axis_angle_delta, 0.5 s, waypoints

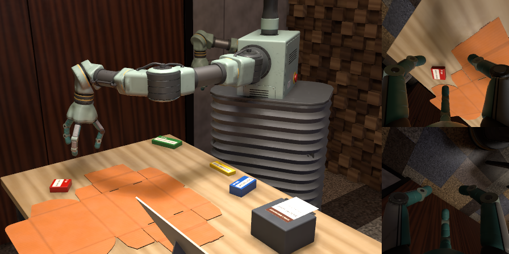R 471 -429 81, 0 0 -100, 38 92 0, 62, tips 0 -39 146, 33 20 147, -34 19 147. L 503 546 114, 15 7 -99, -64 -76 -15, 91, tips 0 57 147, 44 -26 146, -45 -26 147. Base. Camera -358 1634 657, 37 -86 -34, -92 -39 -1

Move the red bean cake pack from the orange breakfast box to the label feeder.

right position: 0.0 0.0 0.0; gripper: 6.2; thumb: 0.0 0.0 0.1; index: 0.0 0.0 0.0; middle: -0.1 0.0 0.0
left position: 1.9 10.6 -4.1; rotation: -0.16 -0.08 0.98 34.9; gripper: 9.3; thumb: 0.0 -0.3 0.0; index: 0.2 -0.1 0.0; middle: -0.3 -0.2 0.0
base: 0.0 0.0 0.0
